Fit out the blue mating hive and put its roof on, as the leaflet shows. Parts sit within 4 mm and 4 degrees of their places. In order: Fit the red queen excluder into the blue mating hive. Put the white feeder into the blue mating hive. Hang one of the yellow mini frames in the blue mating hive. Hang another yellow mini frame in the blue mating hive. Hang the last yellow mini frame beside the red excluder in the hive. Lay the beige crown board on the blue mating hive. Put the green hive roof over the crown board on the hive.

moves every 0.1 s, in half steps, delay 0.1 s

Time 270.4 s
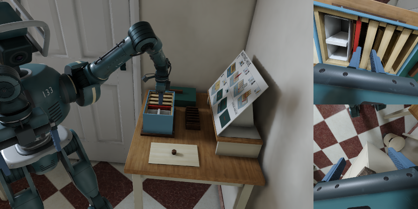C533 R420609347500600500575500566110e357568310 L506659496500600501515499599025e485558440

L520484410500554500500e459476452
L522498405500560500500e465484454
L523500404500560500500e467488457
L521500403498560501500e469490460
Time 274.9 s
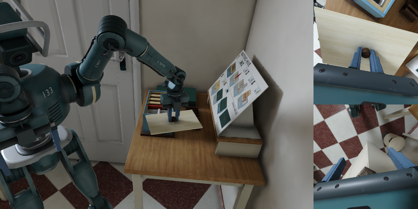C533 R420609347500600500575500566110e357568310 L518650446500600501597500525021e465549418

L481500580500446500500
L481500580500446500500
L482500579501446502500
L482500579501448502500
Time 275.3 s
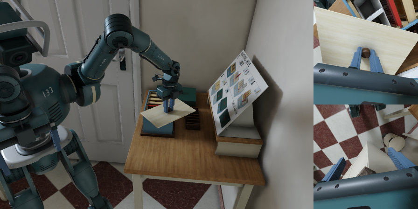C533 R420609347500600500575500566110e357568310 L513650463500600500578500563021e470549423

L482500579502448499500e527508533
L481502580502446499500e526508536
L481502580500446500500e530512538
L483504576501450502500e532516537
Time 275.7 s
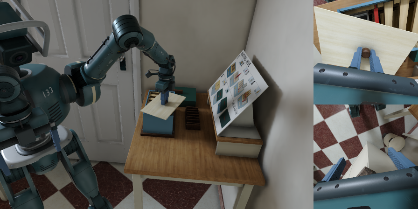C533 R420609346500600500575500566110e357568310 L509650481500600500546500589021e476551431

L484510570501452502500
L488516549502468499500
L493520527502484499500
L496512509
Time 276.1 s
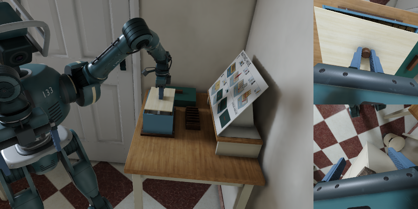C533 R421609347500600500575500566110e357568310 L506652496500600500514500599021e482555439

hold
L500500500500500500500
L500500500
hold
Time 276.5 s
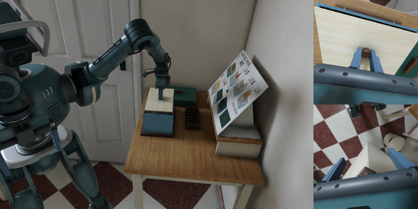C533 R420609346500600500575500566110e357568310 L506654497500600501510499599021e484556440

L499508498
L499518498498500501500
L500520500
L501518502
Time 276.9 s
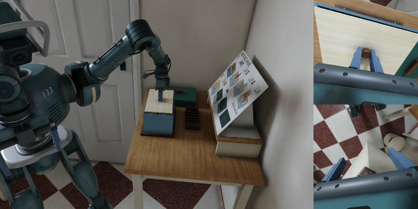C533 R420609346500600500575500566110e357568310 L505657497499600500510500599021e484557441

L500516500
L500512500
hold
hold
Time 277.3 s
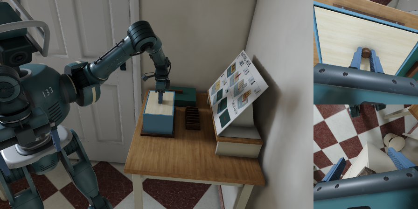C533 R420609346500600500575500566110e357568310 L505659497499600500510500599021e486558442

hold
L500500500
hold
hold
hold
L500500500500500500511
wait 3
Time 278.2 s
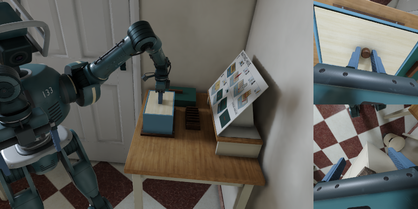C533 R420609346500600500575500566110e357568310 L505659497499600500510500599032e486558442

L503496501
L508482502
L525472506
L555476513
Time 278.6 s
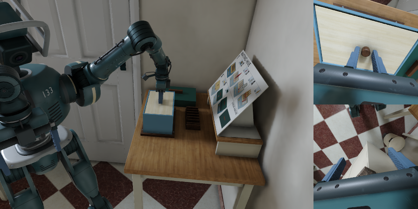C533 R420609347500600500575500566110e357568310 L506658497499600500510500599032e486558442

L579486527500502500506
L586494546
L576498564e531538563
L556500581
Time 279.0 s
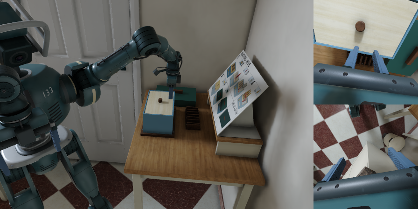C533 R420609346500600500575500566110e357568310 L522654503499600500512500599038e491564445

L540502593
L527502598501502497500
L517500602
L510500604
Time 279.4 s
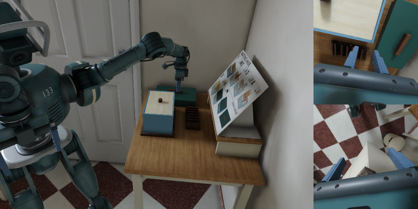C533 R421609346500600500575500566110e357568310 L531654523499600500512500599038e495573463

L505504605
L501512602502502499500
L500528592
L500556570
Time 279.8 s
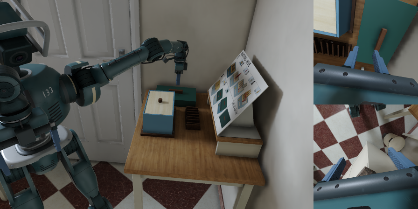C533 R420609346500600500575500566110e357568310 L533655546499600500513500599038e494585484

L502568546
L502554522
L501532506
L503514501
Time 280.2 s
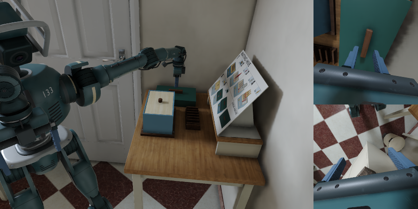C533 R421609347500600500575500566110e357568310 L532667557499600500513500599038e489599497

L501504502500502500500
hold
hold
hold
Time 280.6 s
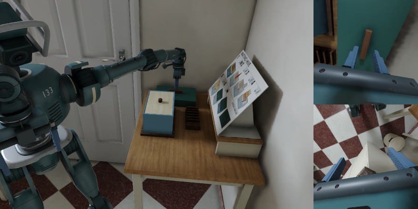C533 R420609346500600500575500566110e357568310 L533669557500600500514500599038e489601498

hold
L501498497
hold
hold
hold
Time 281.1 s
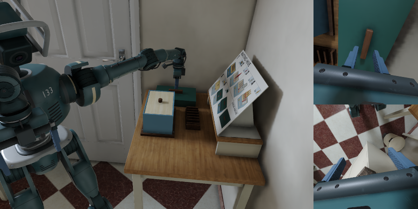C533 R420609346500600500575500566110e357568310 L533669557500600501514500599038e489600497

L498512501
L497524499
L497532499
L500534500
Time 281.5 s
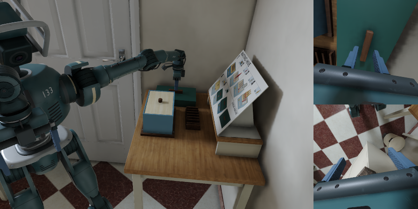C533 R420609346500600500575500566110e357568310 L532672557500600500514500599038e489601497

L500532500
L500524500500500500462
L500512500
L500504500
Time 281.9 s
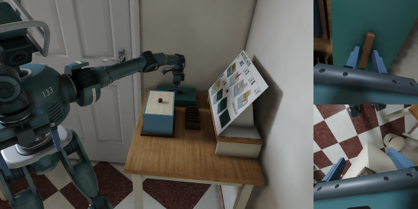C533 R420609347500600500575500566110e357568310 L532678557500600501514500599034e488604499

hold
hold
hold
L500498500
L500486500
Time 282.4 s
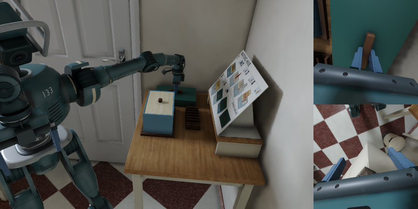C533 R420609346500600500575500566110e357568310 L532678557500600501514499599018e488605499

L500470500
L502440499
L502414499
L500398500e503456486
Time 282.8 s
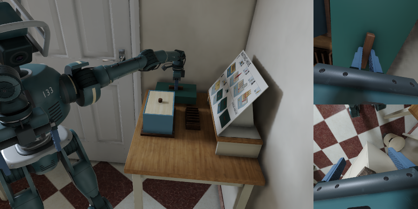C533 R421609347500600500575500566110e357568310 L532669557500600500514500599018e489601497

L497396499e499456491
L497398495500506500500e497456488
L494404487500514500500
L484426465500530500500
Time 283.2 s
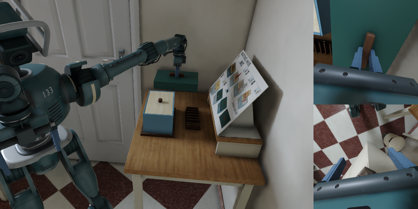C533 R421609347500600500575500566110e357568310 L532646556500600500518500598018e489592494

L476452445500546500500
L469474430501552502500
L467490426501552502500
L466498425500554500500
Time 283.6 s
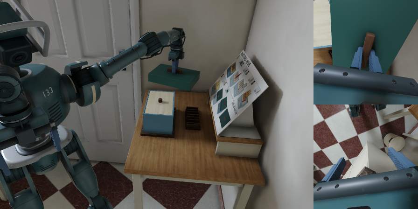C533 R421609346500600500575500566110e357568310 L526638543500600501550499587018e492576479

L465500423498554501500e487442428
L463498424499554503500e479446435
L464498426498552501500
L466498425498552501500
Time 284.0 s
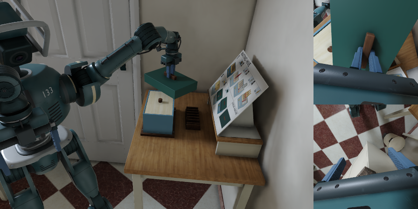C533 R420609346500600500575500566110e357568310 L519638526500600501581499559018e490564462

L466498425500554500500
L466498425500554500500
L467498426498552501500
L468502428498552501500e456462459
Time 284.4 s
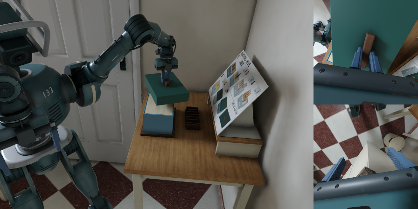C533 R420609346500600500575500566110e357568310 L511638510500600501598500521018e483554449

L469508434500548500500e457466468
L478514452500532500500
L488516472498516501500
L497510490
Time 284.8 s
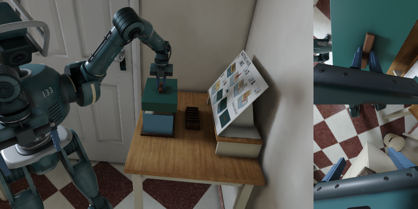C533 R420609346500600500575500566110e357568310 L505641497500600501600500491018e475547441

L499502498500500500500
hold
hold
L500508500
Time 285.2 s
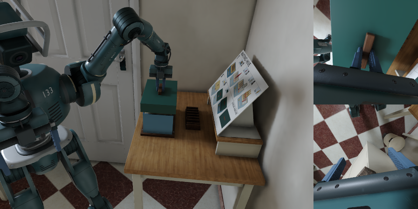C533 R420609346500600500575500566110e357568310 L505642497500600500599500490018e475547441

L500516500
L500520500
L500518500
L498520501
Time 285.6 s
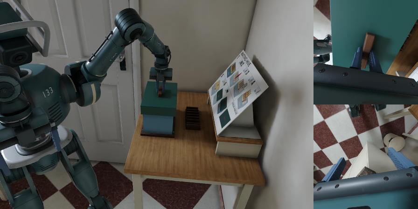C533 R420609346500600500575500566110e357568310 L505646497500600500599500490018e476548442

L499522498
L499518498
L500512500
hold
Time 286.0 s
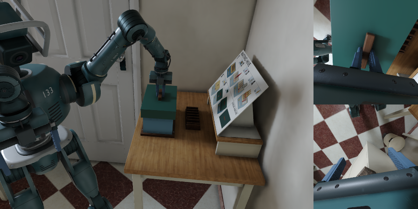C533 R421609346500600500575500566110e357568310 L505650497500600500599500490018e478550444

L500500500
hold
hold
L500500500500500500511
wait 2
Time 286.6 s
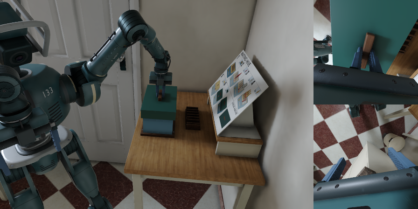C533 R420609346500600500575500566110e357568310 L505651497500600501599500490022e478550444

hold
L500494500
L500480500
L497458499
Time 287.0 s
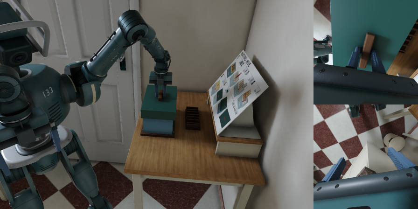C533 R420609346500600500575500566110e357568310 L505651497500600501599500490029e478550444

L496434500
L484422500e463474478
L463424504e454470481
L446434507
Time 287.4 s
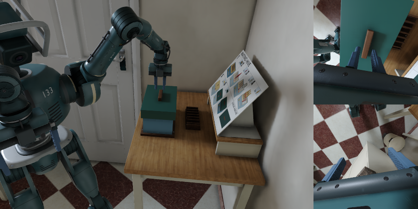C533 R421609346500600500575500566110e357568310 L504637497500600501599500490029e472546439

L434446507
L440460506
L461476505
L479488504
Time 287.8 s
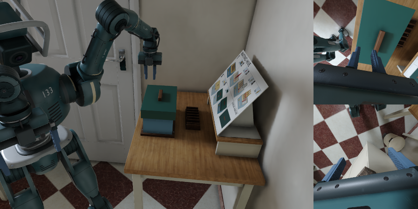C533 R420609346500600500575500566110e357568310 L491625498501600501599499490029e462540435

hold
hold
L500500500
hold
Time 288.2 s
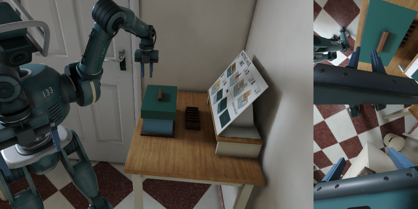C533 R420609346500600500575500566110e357568310 L488623498500600501599500490029e460540435

hold
hold
hold
hold
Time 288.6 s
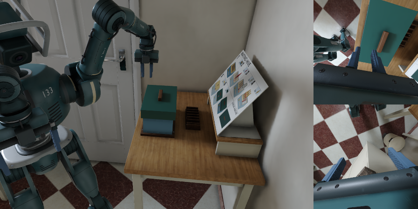C533 R420609346500600500575500566110e357568310 L488623498500600501599500490029e460540435

hold
hold
hold
hold
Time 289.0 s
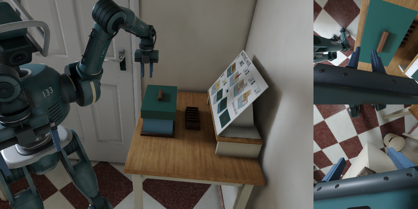C533 R420609346500600500575500566110e357568310 L488623498500600501599500490029e460540435

done
